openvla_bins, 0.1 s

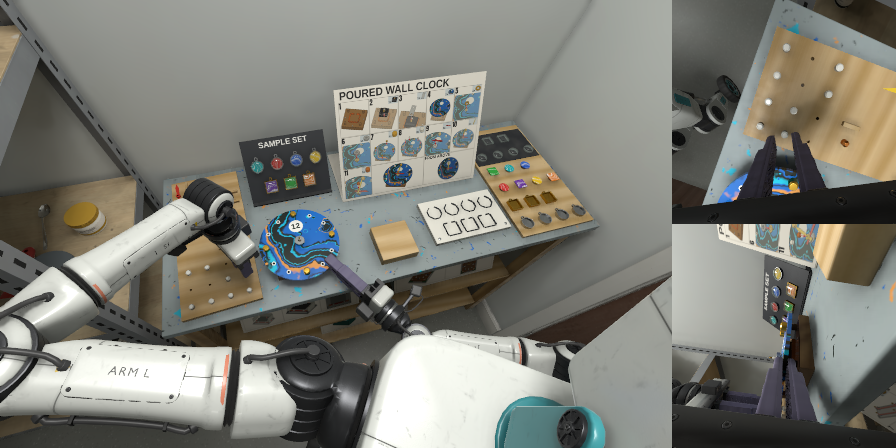R -12 92 769, -72 -61 34, -4 53 85, 6. L -217 99 732, -4 53 85, -72 -60 34, 24. Base. Camera 744, 4 -53 -85

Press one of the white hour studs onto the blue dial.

128 128 128 128 128 128 0 128 131 135 128 128 128 47 128 128 128
